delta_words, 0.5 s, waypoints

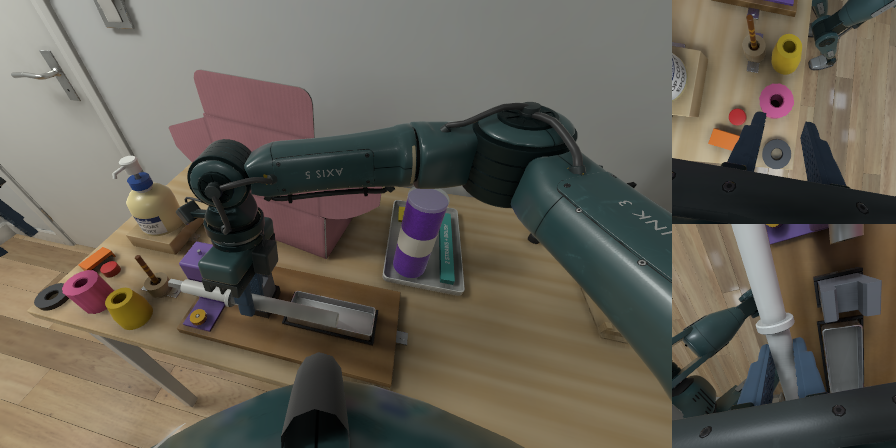R -128 387 231, -3 99 -16, 23 16 96, 20. L -533 349 321, 46 88 -16, -32 -1 -95, 37. Base. Head -3 44. Camera 531, 0 70 72, 100 0 0

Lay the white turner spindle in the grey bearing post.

R right 34 down 4 away 20 tipaway 0 close 19 L right 0 B500500500
